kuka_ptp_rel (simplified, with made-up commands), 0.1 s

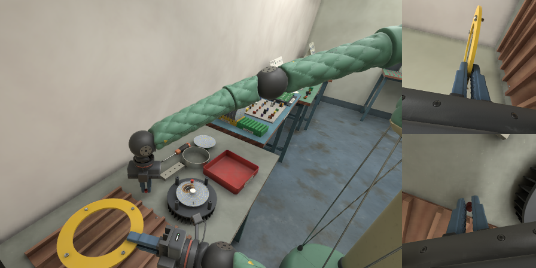R joints 69 0 -94 27 -96 69 -68, 1009 -7 38, -1 0 -100, -99 -11 1, 11. L joints 49 45 -79 85 -57 -37 35, 963 272 174, 98 -19 -1, -1 0 -100, 7. Torso joints 884. Base. Camera 841 551 658, -2 -85 -53, -100 -3 9

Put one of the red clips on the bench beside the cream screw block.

R: PTP_REL {A1 -0.08, A2 -0.12, A3 0.01, A4 -0.26, A5 0.01, A6 -0.07, A7 -0.13}
R: GRIP(0.3)
L: GRIP(0.0)
